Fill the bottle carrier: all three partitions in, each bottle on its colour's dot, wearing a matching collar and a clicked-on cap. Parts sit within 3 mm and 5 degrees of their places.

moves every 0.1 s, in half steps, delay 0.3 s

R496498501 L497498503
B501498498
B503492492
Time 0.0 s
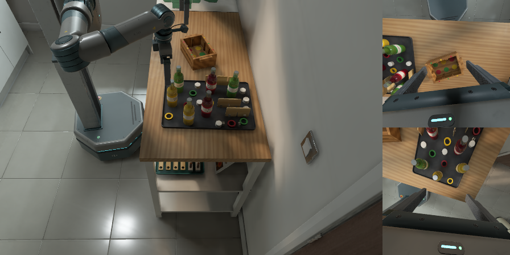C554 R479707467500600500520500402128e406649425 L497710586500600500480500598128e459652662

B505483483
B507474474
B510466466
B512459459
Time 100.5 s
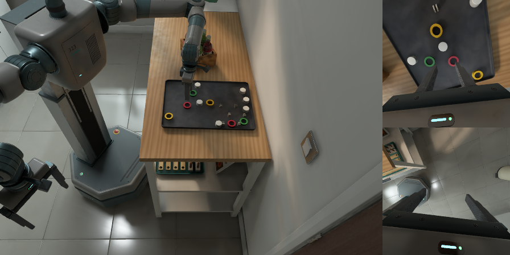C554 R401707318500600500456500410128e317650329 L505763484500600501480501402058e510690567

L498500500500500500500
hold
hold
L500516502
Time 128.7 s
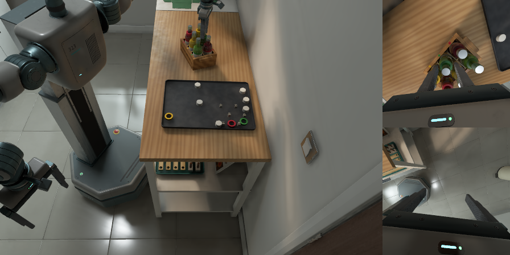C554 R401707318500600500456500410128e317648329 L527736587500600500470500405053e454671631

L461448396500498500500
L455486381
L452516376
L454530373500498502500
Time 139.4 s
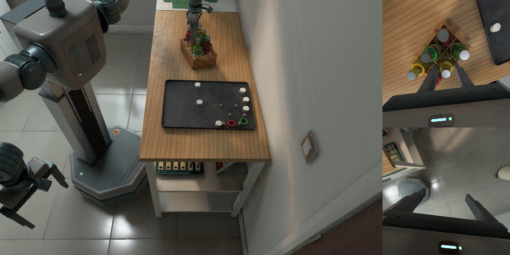C554 R401707318500600500456500410128e317649329 L512742582500600500470500405052e446672635

L511396477500496500506
L526400446500492500500
L542420418500486500500
L553462395500480502500
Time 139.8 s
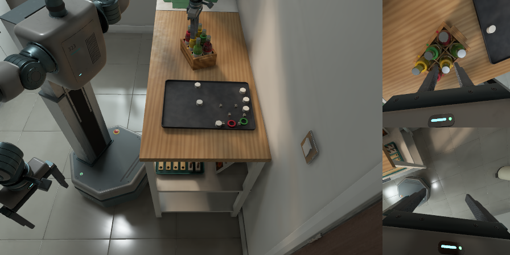C554 R401707318500600500456500410128e317649329 L513728579500600500471500404058e447671634

L561500383500474502500
L562528379500470500500
Re498500500 L562540379500468500500e610498425
L560546379500466498500
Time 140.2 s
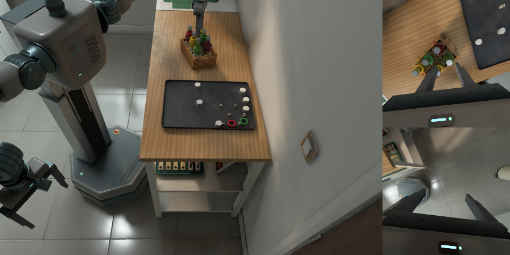C554 R401707318500600500456500410128e317648329 L523723562500600500483500401058e464670626

L562546380500464498500
L562546380500462498500
L562546380500462498500
L562546379498460499500
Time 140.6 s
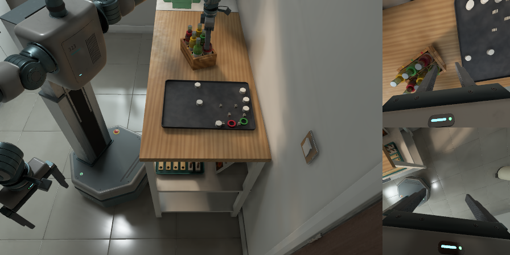C554 R401707318500600500456500410128e317649329 L532729544499600500500500400058e482670613

L562548379498460499500e582512394
L562548380500458498500
L562546380500460498500
L562546380500460498500
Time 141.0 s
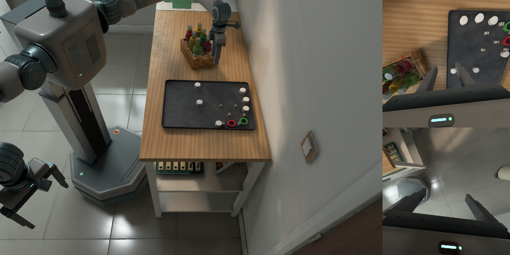C554 R401707318500600500456500410128e317649329 L542737524499600500523500403058e497673596

L564548380500460498500
L564548380499460496500
L564548380499462496500
L562546380499464496500
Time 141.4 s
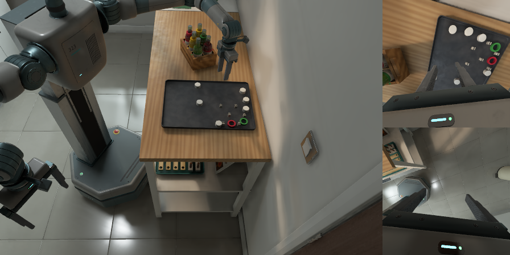C554 R401707318500600500456500410128e317649329 L555746501499600500548501412058e509676576

L562546380500466498500
L562546380500468498500
L563546382500470498500
L560546389499474496500
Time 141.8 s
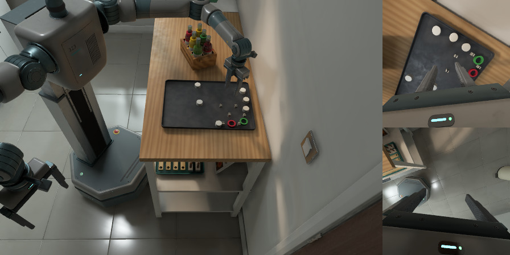C554 R401707318500600500456500410128e317649329 L565755480499600500565501424058e516680553

L554546399499478496500
L543542422499484496500
L532532445
L520518471
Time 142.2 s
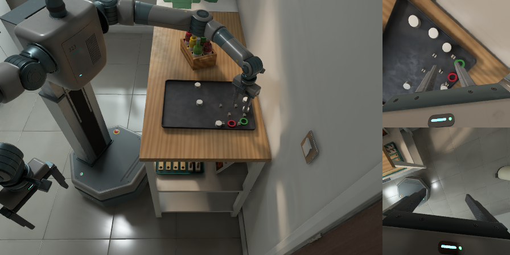C554 R401707317500600500456500410128e317649329 L575763461499600500576501435058e517685526

L510508489500498498500
hold
hold
hold
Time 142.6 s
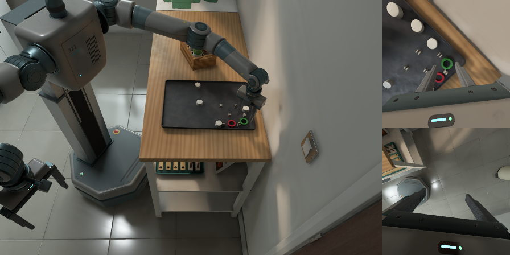C554 R401707318500600500456500410128e317649329 L578766455500600500578501437058e514687512

hold
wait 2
L497498505
hold
L497498505
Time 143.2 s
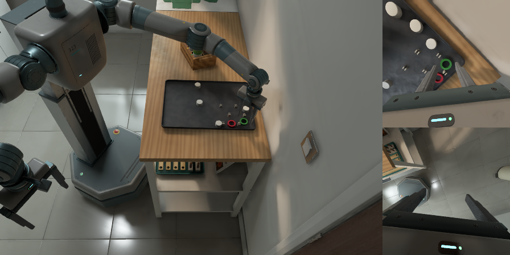C554 R401707318500600500456500410128e317649329 L578766455500600500578500437058e514687511

L497498505
hold
hold
L497516503
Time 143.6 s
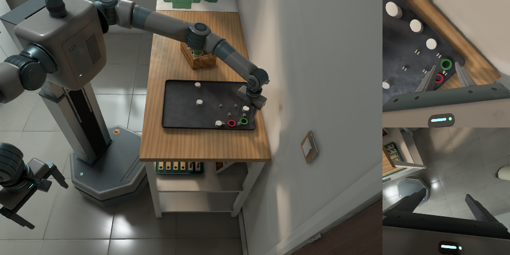C554 R401707318500600500456500410128e317649329 L578766456500600500578500437058e514687512

L497534503
L497546503
L499542502
L499526502
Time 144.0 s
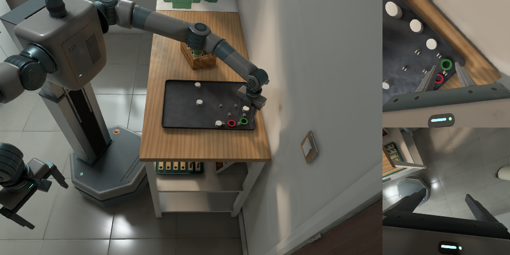C554 R401707318500600500456500410128e317649329 L578769456500600500578500437058e514689511

hold
L497502505
L497498503500500498460
L497498503500500498460
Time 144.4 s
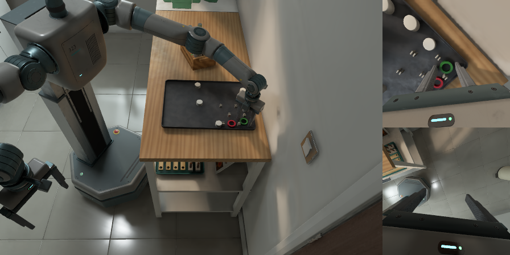C554 R401707318500600500456500410128e317649329 L578774456500600500578500437058e513692509

L499498502500500500460
L499498502498500500490
L497494503498500500490
L497476503500500500490
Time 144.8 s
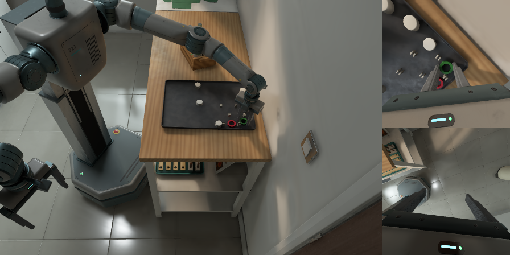C554 R401707318500600500456500410128e317649329 L578775456500600500578500437041e513692510

L496454507500500500500
L489426521
L477412540
L463412568500498500500
